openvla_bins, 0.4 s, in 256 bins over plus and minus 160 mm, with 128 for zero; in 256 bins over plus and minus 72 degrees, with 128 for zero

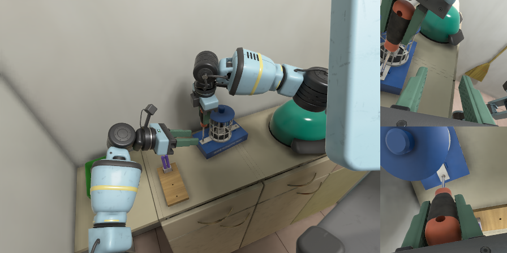R 50 -34 734, 3 64 77, 32 72 -61, 31. L 2 34 635, 90 0 44, 40 43 -81, 44. Base. Camera 690, -6 -71 -71

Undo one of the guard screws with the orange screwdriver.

128 131 131 127 102 98 0 128 128 128 128 128 128 101 128 128 128
